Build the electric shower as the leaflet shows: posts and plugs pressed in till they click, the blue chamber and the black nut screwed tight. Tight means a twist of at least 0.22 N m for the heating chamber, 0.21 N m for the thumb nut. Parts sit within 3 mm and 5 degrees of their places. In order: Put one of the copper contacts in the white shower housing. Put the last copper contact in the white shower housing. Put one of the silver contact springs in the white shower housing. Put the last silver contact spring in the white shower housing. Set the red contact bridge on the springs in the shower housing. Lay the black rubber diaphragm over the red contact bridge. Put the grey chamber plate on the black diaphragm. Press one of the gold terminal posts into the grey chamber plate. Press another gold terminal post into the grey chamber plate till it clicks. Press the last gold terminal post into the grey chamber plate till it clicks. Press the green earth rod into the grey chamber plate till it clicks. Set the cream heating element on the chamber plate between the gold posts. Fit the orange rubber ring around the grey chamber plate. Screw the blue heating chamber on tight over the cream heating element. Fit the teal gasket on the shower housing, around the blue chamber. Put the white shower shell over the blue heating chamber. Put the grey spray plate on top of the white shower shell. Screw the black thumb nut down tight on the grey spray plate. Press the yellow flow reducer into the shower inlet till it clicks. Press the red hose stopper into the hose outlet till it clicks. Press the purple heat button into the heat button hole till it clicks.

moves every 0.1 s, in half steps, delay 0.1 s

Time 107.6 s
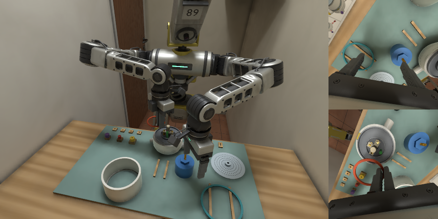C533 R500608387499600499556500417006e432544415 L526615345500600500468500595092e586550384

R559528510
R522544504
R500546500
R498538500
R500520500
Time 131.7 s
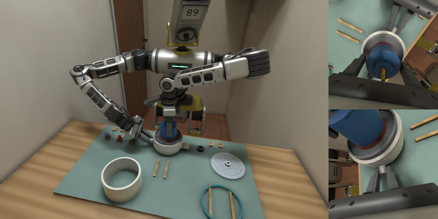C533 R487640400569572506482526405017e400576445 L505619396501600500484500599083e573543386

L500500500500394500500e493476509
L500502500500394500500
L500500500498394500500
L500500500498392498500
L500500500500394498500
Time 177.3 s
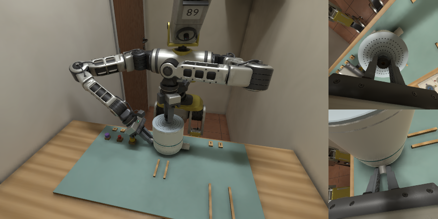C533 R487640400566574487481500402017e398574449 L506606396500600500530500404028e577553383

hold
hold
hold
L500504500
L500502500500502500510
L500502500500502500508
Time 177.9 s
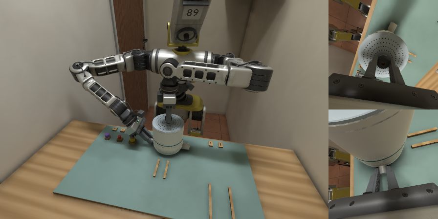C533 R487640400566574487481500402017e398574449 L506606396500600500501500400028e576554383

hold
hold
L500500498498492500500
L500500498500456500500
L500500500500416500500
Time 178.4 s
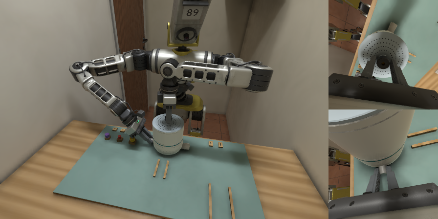C533 R487640400566574487481500402017e398574449 L506606396500600499506499400036e576554383

L500500500500398500500
L500500500500394500500e500482504
L500500500500392500500
L500500500500392500500
L500500500500394500500
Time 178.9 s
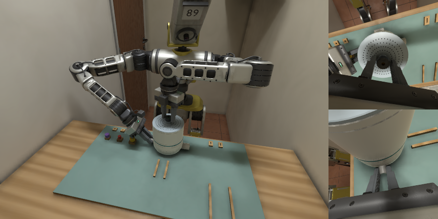C533 R487640400566574487481500402017e398574449 L506606396501600499584499446036e576550383

L500500500500394502500
L500500498500394502500e504482504
L500502498500394500500
L500500500502392500500
L500500500500392502500e501478506
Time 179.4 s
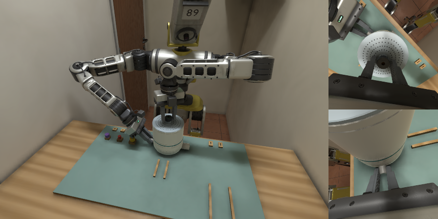C533 R487640400566574487481500402017e398574449 L506606396501600500592499540036e576546384

L500500498500394502500
L500500500500394500500
L500500500500394500500
L498500500500394500500e497474510
L500500500500394500500
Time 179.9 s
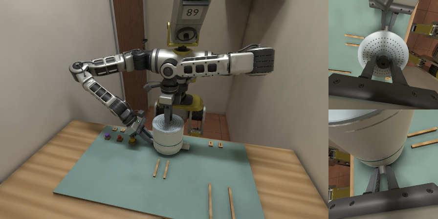C533 R487640400566574487481500402017e398574449 L506606396500600500518500598036e576541386

L500500500500392500500
L500500500500392500500
L498500500500394502500
L500500498500394502500e494470516
L500502500500394500500
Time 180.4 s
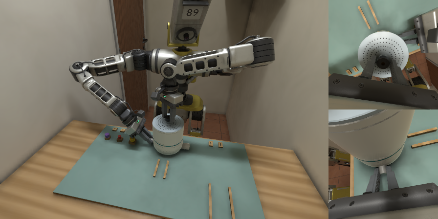C533 R487640400566574487481500402017e398574449 L506606396499600500421500562036e576533390

L500500500500394500500
L500500500500394500500
L500500498500392500500
L500500500500392500500
L500500500500394500500
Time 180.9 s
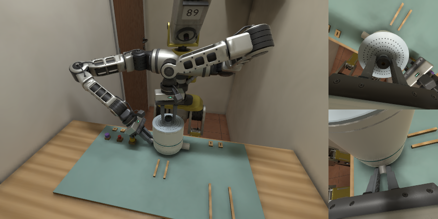C533 R487640400566574487481500402017e398574449 L506606396500600499402500478036e574527393

L500500500500394500500e485466525
L500500498500394500500
L500500498500400500500
L500500500500436500500
hold
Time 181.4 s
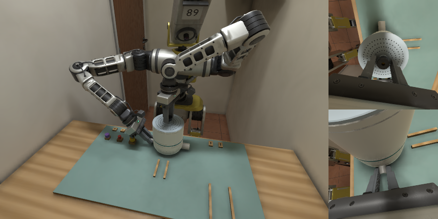C533 R487640400566574487481500402017e398574449 L506606396500600499462499408036e570518400

hold
L500500498500502500463
hold
hold
hold
L500500500500506500500
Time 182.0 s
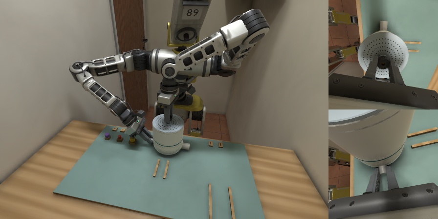C533 R487640400566574487481500402017e398574449 L506606396500600499462499407027e570518400

L500500500500542500500
L500500500500584500500
L500502500500604500500
L500502500500606500500
L500502500500606500500
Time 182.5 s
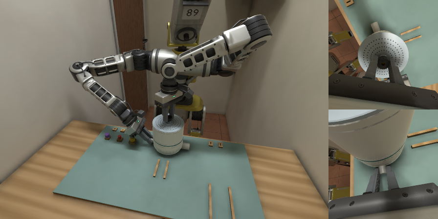C533 R487640400566574487481500402017e398574449 L506606396500600499422499437027e572523396

L500502500500606500500
L500502500500608500500
L500502500500608500500
L500502500500606498500e503524486
L500500500500606498500
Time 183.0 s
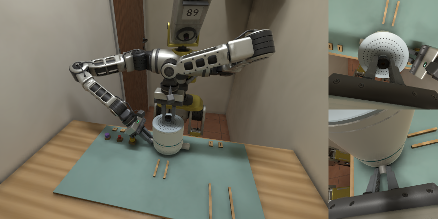C533 R487640400566574487481500402017e398574449 L506606396499600499405499530027e575531390

L500502500500608500500
L500502500500608500500
L500502500500606498500
L500502500500606498500e501520492
L500502500500606500500
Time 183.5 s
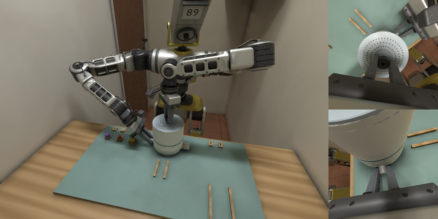C533 R487640400566574487481499402017e398574449 L505606396499600500472500596027e576538387

L500502500500608500500
L500502500498608500500
L500502498498606500500
L500502498500606500500e498514496
L500502498500606500500
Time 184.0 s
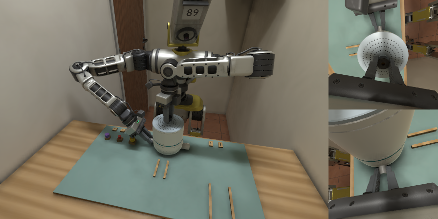C533 R487640400566574487481500402017e398574449 L506606396500600500564500577027e577544385

L500502498498608500500
L500502498498608500500
L500502498498606500500
L500502498500600500500
L500502498500564500500
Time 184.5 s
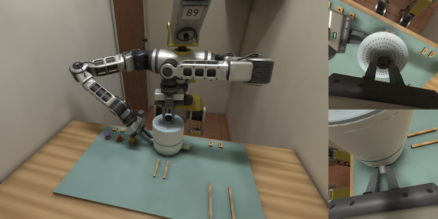C533 R487640400566574487481500402017e398574449 L506606396500600500599500490027e576549384

hold
hold
hold
L498500498500544500500
L498502498500588500500e502506498
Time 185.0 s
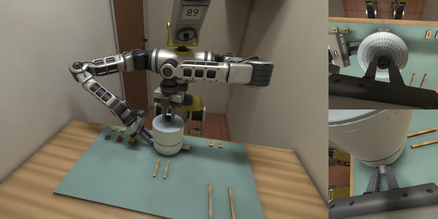C533 R487640400566574487481500402017e398574449 L506606396500600500591500459027e576551383

L498502498500606500500
L500502498498606500500
L498502498500606500500
L498502500500600500500
L498502500500564500500
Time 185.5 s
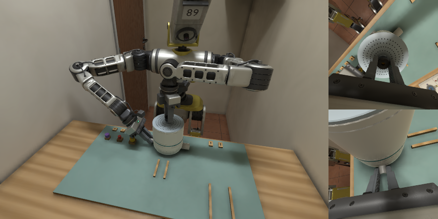C533 R487640400566574487481499402017e398574449 L506606396500600500528500404027e576554383

L500502500500524500500
hold
hold
L498500500500500500510
hold
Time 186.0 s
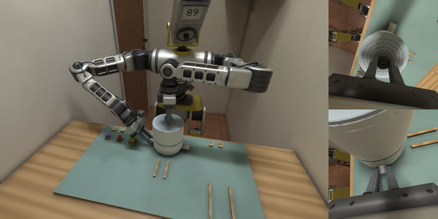C533 R487640400566574487481499402017e398574449 L506606396500600499500499400032e576555383

hold
hold
L500500500500492500500
L500500500500456500500
L500502500500418500500e504484502
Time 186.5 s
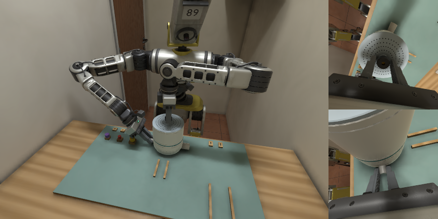C533 R487640400566574487481499402017e398574449 L505606396500600499506499400037e576555383

L500502498500398500500
L500500498500394500500
L500500500500392500500
L500500500500392500500
L500500500500394500500
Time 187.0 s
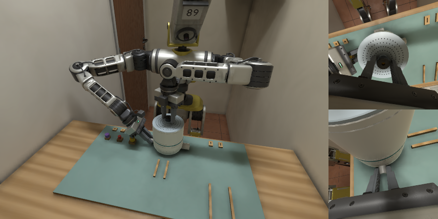C533 R487640400566574487481499402017e398574449 L506606396501600500589499454037e576551383

L500500500500394502500e504482504
L500500500500394502500
L500500500500392500500
L500500500500392500500
L500500500500394500500e499478506
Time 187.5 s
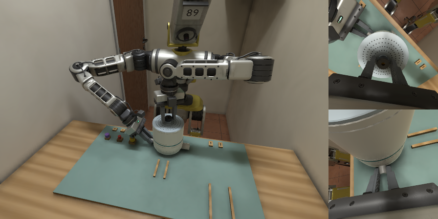C533 R487640400566574487481499402017e398574449 L506606396500600500592500540037e576547384

L500500498500394500500
L500500498500394500500
L500500500500394502500
L500500500500392502500e499476510
L500500500500392500500
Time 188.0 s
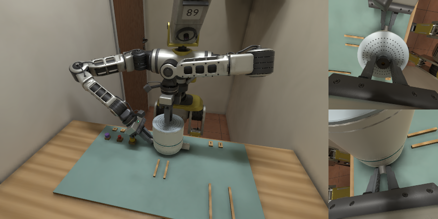C533 R487640400566574487481499402017e398574449 L506606396500600500518500598037e576542386

L500500500500394500500
L498500500500394500500
L498500500500394500500
L500500500500394500500e495470514
L500500500500394500500
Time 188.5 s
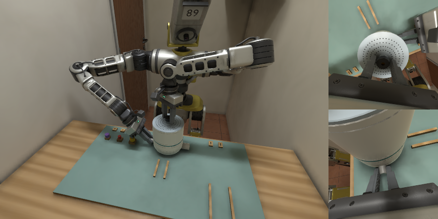C533 R487640400566574487481499402017e398574449 L505606396500600500428500570037e576536388

L500500498500392500500
L500500498500392502500
L500500500500394502500
L500500500500394500500
L500500500500394500500e486466523
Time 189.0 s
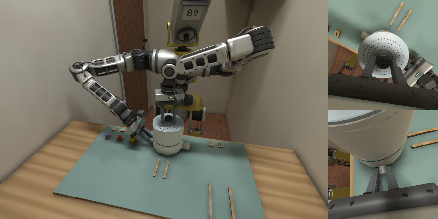C533 R487640400566574487481499402017e398574449 L506606396499600499402499479037e574528392

L500500498500400500500
L500500500500436500500
hold
hold
L500502500500500500463
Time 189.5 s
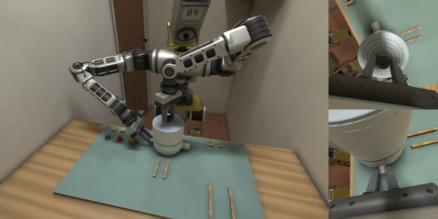C533 R487640400566574487481499402017e398574449 L506606396500600499430499429037e572522396

hold
hold
hold
L500500498500508500500
L500500498500544500500
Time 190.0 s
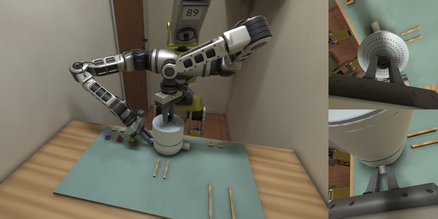C533 R487640400566574487481499402017e398574449 L506606396500600499430499429027e572522396

L500500500500584500500
L500500500500604498500
L500500500500606498500
L500500500500606500500
L500502500500606500500
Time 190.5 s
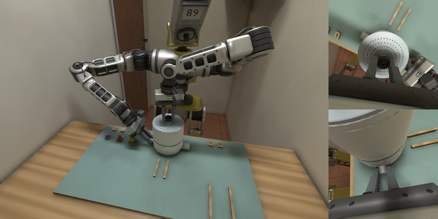C533 R487640400566574487481499402017e398574449 L506606396499600499400499501027e574529392

L500502500500608498500
L500500500500608498500e503522488
L500502500500606500500
L500502500500606500500
L500502500500606498500
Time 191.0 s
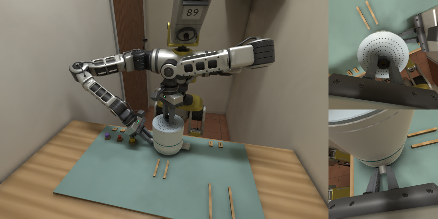C533 R487640400566574487481499402017e398574449 L506606396499600500445500583027e576536388

L500502500500608498500
L500502500500608500500e501518494
L500502498500606500500
L500502500500606500500
L500502500498606500500
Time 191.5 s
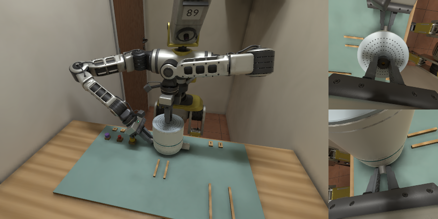C533 R487640400566574487481499402017e398574449 L506606396500600501548499588027e577543385

L500500500498608500500
L500502500500608500500
L500502498500606500500e498514496
L498502500500606500500
L498502500500608500500
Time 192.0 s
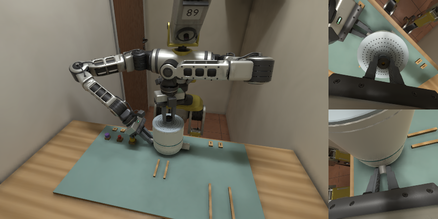C533 R487640400566574487481499402017e398574449 L506606396500600500598500519027e577547384

L500502500500608500500
L500502500500606500500
L500500500500606500500
L500502500500608500500e502508498
L500502500500608500500
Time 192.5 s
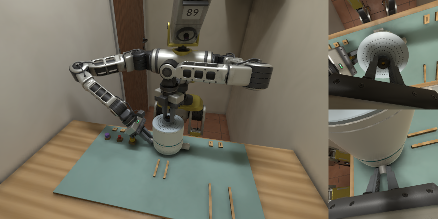C533 R487640400566574487481499402017e398574449 L506607396501600500563499422027e576552383

L500502500500606500500
L500500500500600500500
L500500500500564500500
hold
hold
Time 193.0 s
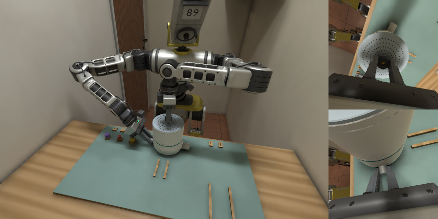C533 R487640400566574487481499402017e398574449 L506607396500600499501499400027e576555383

hold
L500500500500500500510
hold
hold
hold
L500500498500476500500
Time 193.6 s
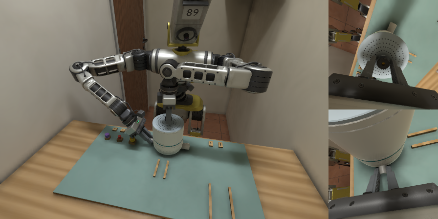C533 R487640400566574487481499402017e398574449 L506607396500600499500499400037e576555383

L500500498500436502500
L500502500500406502500
L500502500500394500500e498482504
L500500500500392500500
L498498500500392500500
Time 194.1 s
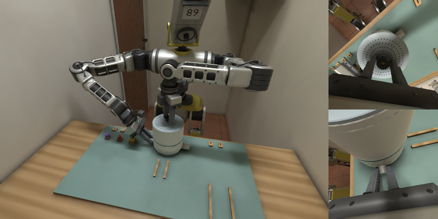C533 R487640400566574487481499402017e398574449 L506607396500600499565499424037e576551383

L500500500502394500500
L500500500500394502500
L500500498500394502500e502482504
L500500500500394500500
L500500500500392500500
